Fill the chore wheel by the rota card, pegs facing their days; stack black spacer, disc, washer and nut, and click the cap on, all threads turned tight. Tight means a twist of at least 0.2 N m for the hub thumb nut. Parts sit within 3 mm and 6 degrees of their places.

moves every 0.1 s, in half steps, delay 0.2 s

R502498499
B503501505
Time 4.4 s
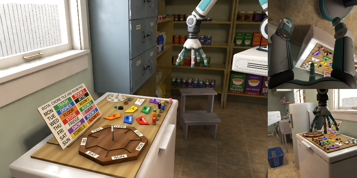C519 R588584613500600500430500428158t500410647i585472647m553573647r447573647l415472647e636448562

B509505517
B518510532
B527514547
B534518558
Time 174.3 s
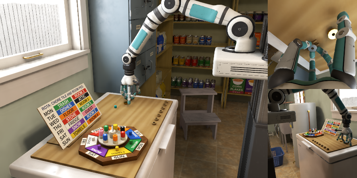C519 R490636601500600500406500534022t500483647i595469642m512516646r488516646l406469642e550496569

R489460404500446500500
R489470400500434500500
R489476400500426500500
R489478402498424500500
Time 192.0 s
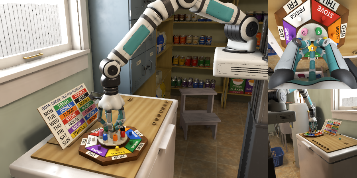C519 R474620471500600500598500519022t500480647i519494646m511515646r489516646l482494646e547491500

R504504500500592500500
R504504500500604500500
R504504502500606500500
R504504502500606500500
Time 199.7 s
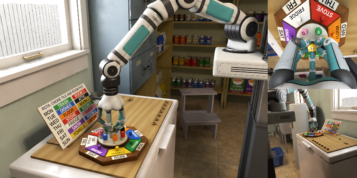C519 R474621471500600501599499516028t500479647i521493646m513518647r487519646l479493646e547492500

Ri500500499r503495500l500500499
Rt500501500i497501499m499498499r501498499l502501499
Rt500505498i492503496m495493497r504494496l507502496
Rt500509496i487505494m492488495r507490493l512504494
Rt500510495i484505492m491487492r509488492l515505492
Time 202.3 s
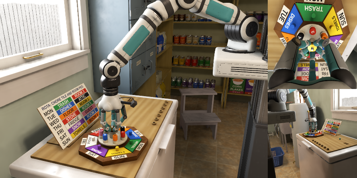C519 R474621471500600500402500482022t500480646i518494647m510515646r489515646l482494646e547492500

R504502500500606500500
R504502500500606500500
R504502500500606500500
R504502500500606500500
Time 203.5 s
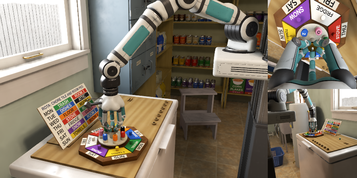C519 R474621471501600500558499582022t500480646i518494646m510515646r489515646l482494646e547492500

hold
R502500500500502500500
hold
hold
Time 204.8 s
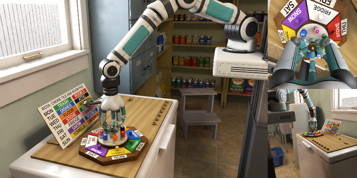C519 R474621471501600500548500587027t500477646i520494647m511518647r488517646l480493647e547492500

R502496500500394500500
R502498502500394500500i502500500m501502500r499501500l498499500
R502498502500396500500r499501500
R502498502498396500500
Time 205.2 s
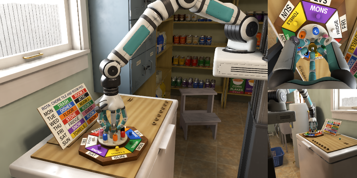C519 R474621471500600500472500596033t500475646i523492646m514520646r486519646l477493646e547492500

R502498500498394500500
R504498500500394500500r499501500
R504498500500396500500
R502496502500396500500
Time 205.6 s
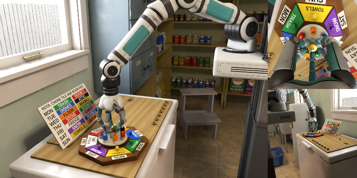C519 R474621471500600500412500548034t500475646i524492646m515521646r486520646l475492646e547492500

R502496502500394500500
R502498502500394500500
R502498500500396500500t500499500
R504498500500396500500
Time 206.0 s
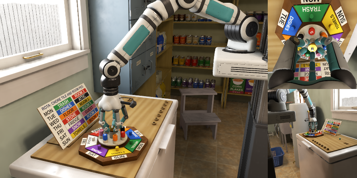C519 R474621471500600500404500471035t500475646i524492646m515521646r485521646l475492646e547492500

R504498500500394500500
R504496502500394500500
R502496502500396500500
R502498500500396500500
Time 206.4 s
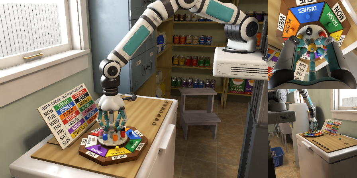C519 R474621471501600500453501412036t500474646i524492646m515521646r485521646l475492646e547492500

R502498500498394500500
R504498500498394500500
R504498502500396502500
R504498502500396502500
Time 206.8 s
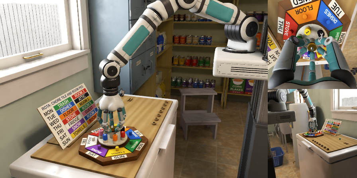C519 R474621471501600500529500404036t500474646i524492646m515521646r485521646l475492646e547492500

R502496500500396500500
R502496500500394500500
R502498502500394500500
R502498502500396500500
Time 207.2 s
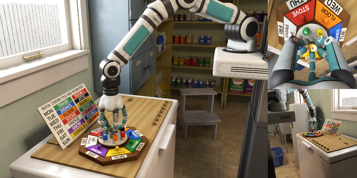C519 R474621471500600500588500453036t500474646i524492646m515521646r485521646l475492646e547492500

R502498502500422500500
R504496500500464500500
hold
hold
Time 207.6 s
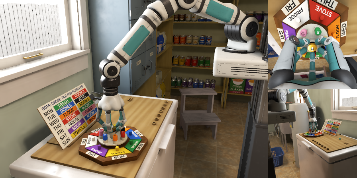C519 R474621471501600501599499516036t500474646i524492646m515521646r485521646l475492646e547492500

Rm501501500l499500500
R502498502t500503500i497501500m499498500r502497500l503501500
Rt500504500i496501500m498497500
Rt500504500r502496500l504501500
Rt500504500i496501500m498497500r503496500l504501500
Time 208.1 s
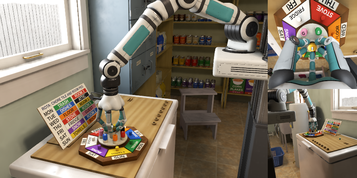C519 R474621471501600501599499516034t500475646i523492646m515521646r485520646l476492646e547492500

Rt500504500i496501500m498497500l504501500
Rt500502500i496501500m498497500r503496500l504501500
Rt500499500i495502500m498497500r501500500l504502500
Rt500502499i498501499m500499499r501498499l501501499
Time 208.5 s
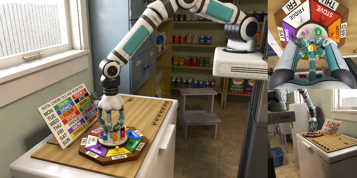C519 R474621471500600501599499516026t500479647i519494647m512517646r488517647l480493647e547492500

Rt500506497i493502496m497495497r504494496l506502497
Rt500510496i489504493m494491495r507490494l511503494
Rt500511495i486504492m493489493r509488492l513504493
Rm493490494
R504500500500510500500i487504493
R504502500500526500500r507489493
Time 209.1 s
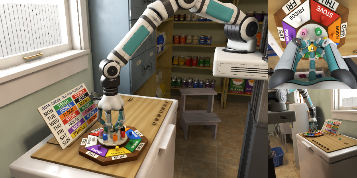C519 R474621471501600501599499516023t500480646i518494646m511516646r489516646l482494646e547492500

R504504500500554500500
R504504500500582500500
R504502502500600500500
R504502502500606500500
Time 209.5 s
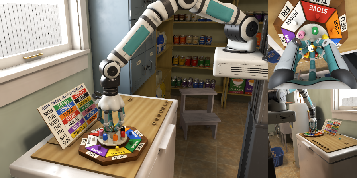C519 R474621471500600500599500487022t500480646i518494646m511516646r489516646l482494646e547492500

R504502500500606500500
R504502500500606500500
R504502500500606500500
R504502500500606500500
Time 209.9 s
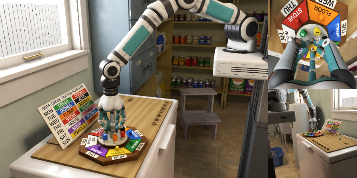C519 R474621471500600500562500421022t500480646i518494646m511516646r489516646l482494646e547492500

R504502500500606500500
R504502500500604500500
R504502502500604500500
R504502502500606500500
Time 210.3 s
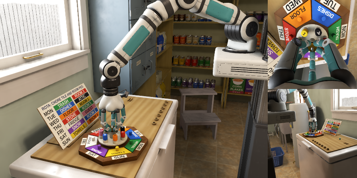C519 R474621471500600500488500401022t500480646i518494646m511516646r489516646l482494646e547492500

R504502500500606500500
R504502500500606500500i487505493m494490494r506488494
R504502500500606500500
R504502500500606500500
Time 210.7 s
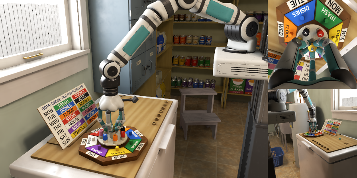C519 R474621471500600500422500438022t500480646i518494646m511516646r489516646l482494646e547492500

R504502502500606500500
R504502502500606500500
R504502500500606500500
R504502500500606500500
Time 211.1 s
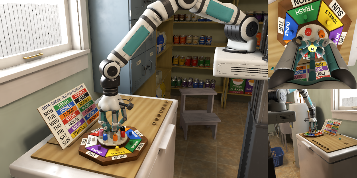C519 R474621471500600500401500512023t500480646i518494646m511516645r489515646l482494646e547492500

R504502500500606500500
R504502502500606500500
R504502502500606500500
R504502500500606500500
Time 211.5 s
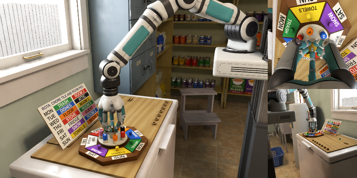C519 R474621471501600500438500579023t500480646i518494646m511516645r489516646l482494646e547492500

R504502500500604500500
R504502500500604500500
R504502500500606500500
R504500500500606500500
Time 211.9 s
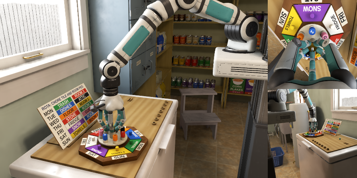C519 R474621471500600500511500599023t500480646i518494646m511516646r489516646l482494646e547492500

R504500500502606500500
R504502500502594500500
R504500500500554500500
hold
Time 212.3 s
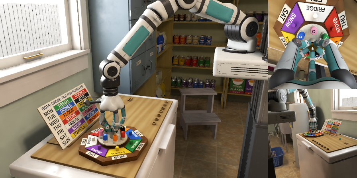C519 R474621471500600500578499563023t500480646i518494646m511516646r489516646l482494646e547492500

hold
R504498500500498500500t500508496i488503494m495490495r506489494l510504495
R504496502500494500500t500504499i495502498m498496498r503495498l505502498
R504496502500486500500t500499500i500501500m500501500r500501500l499500500
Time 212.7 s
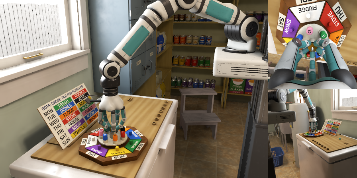C519 R474621471500600500586499551023t500480646i518494646m511516646r489515646l482494646e547492500

R504498500500472500500i501500500
R502498500500442500500m500501500r500501500
R502498502500414500500t500499499i500499499m501500499r499501499l499500499
R502498502498400500500t500498500i501499500m502501500r499502500l498500500
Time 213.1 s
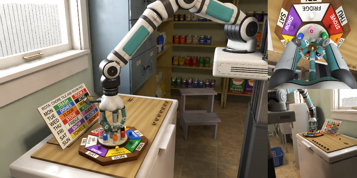C519 R474621471501600500576499565026t500479647i520494647m511518646r488517647l481493646e547492500

R504498500498398500500t500496500i503498500m503503500r498503500l496499500
R502496500500396502500t500497500i504498499l496499500
R502496502500396502500m501501500l498499500
R502496502500398500500i502499500r499501500
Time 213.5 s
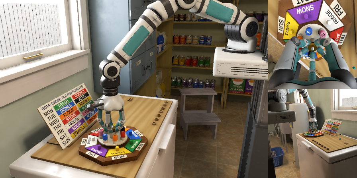C519 R474621471501600500513500599031t500476646i522493647m513519646r487519646l478493646e547492500

R502498502500398500500m501500500r499501500l499500500
R502498500500396500500i501500501
R504498500500396500500t500499500
R504498500500398500500
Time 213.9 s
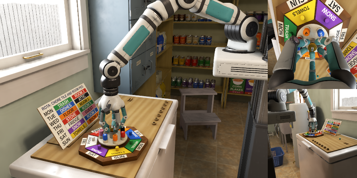C519 R474621471500600500440500580034t500475646i524492646m514520646r486520647l476492646e547492500

R502498502500398500500m500501501l499500501
R502496502500396500500
R502496500500396500500
R502498500500398500500
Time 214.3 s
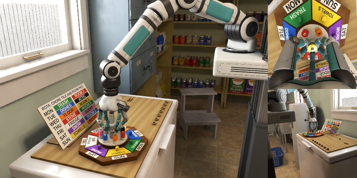C519 R474621471500600500401500515035t500474646i525492647m515521646r485521647l475492646e547492500

R504498500500398500500
R504498502500396500500
R502496502500396500500
R502498502500398500500
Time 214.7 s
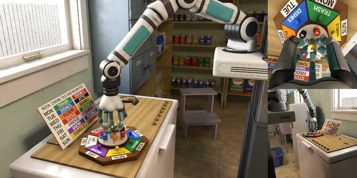C519 R474621471500600500419500442035t500474646i525492647m515521647r485521647l475492647e547492500

R502498500500398500500
R504498500500398500500
R504496500500396500500
R502496500500396500500
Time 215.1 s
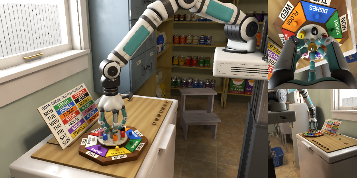C519 R474621471500600500483500402035t500474646i525492647m515521647r485521647l475492647e547492500

R502498502500398500500
R504498502500398500500
R504498502500404500500
R502496500500440500500
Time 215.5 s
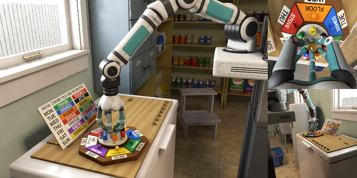C519 R474621471500600500564500423035t500474646i525492647m515521647r485521647l475492647e547492500

R502498500500478500500
hold
hold
Rt500501501i498501500m499498500r501499500l502501500
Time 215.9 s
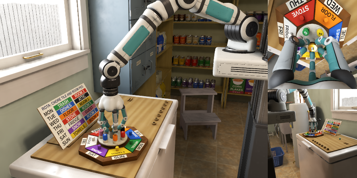C519 R474621471501600500583500444035t500474646i525492647m515521647r485521647l475492647e547492500

Rt500504501i495502500m497495500r503496500l505502500
Rl506502500
Rt500506500i495501500m497495500r503496500l506502500
Rt500506500i495501500m497495500r503496500l506502500
Rt500506500i495501500m499499500r503496500l506502500
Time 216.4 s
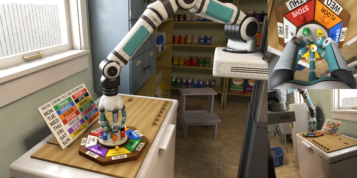C519 R474621471501600500582500443028t500477647i521494647m513518647r487518647l479494647e547492500

Rt500503499i498501499m498497498r501498499l503501498
Rt500506496i493502496m494492495r504494496l508502495
Rt500509494i488504493m491487492r507489493l513504492
Rt500511493i486504491m490486491r509487491l515505491
R504496502500502500500t500511494i486504492r508488492
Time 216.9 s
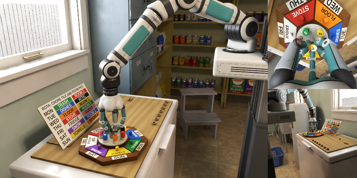C519 R474621471500600500582500443024t500480648i519494647m512517647r489516647l481494647e547492500

R504500502500516500500i487504493m492487492l514505492
R504502502500536500500
R504502502500566502500
R504502502500588500500
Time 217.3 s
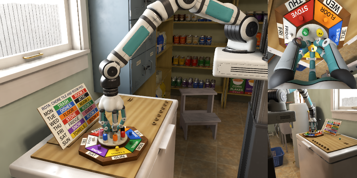C519 R474622471501600500579500439022t500480647i518494646m511516647r489515646l482494647e547492500

R504502502500586500500
R504502502500574500500
R504502502500566500500
R504502502500564500500
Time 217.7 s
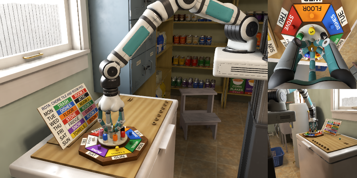C519 R474622471500600500536500407022t500480647i518494646m511516647r490515646l482494646e547492500

R504502502500564500500
R504500500500564500500
R504500500500564500500
R504502502500562500500
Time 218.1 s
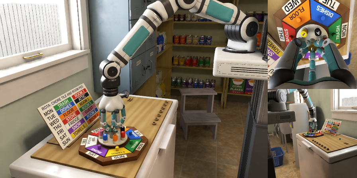C519 R474622471500600500488500401022t500480647i518494646m511516647r490515646l482494646e547492500

R504502502500562500500
R504500500500564500500
R504500500500564500500i487505493m492487492r506488493
R504500500500564500500
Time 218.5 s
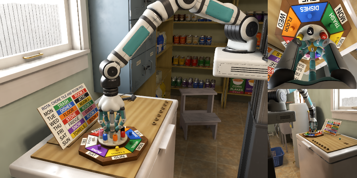C519 R474622471500600500444500417022t500480647i518494646m511516647r490516646l482494646e547492500

R504500500500564500500
R504500500500564500500
R504500500500564500500
R504500500500564500500
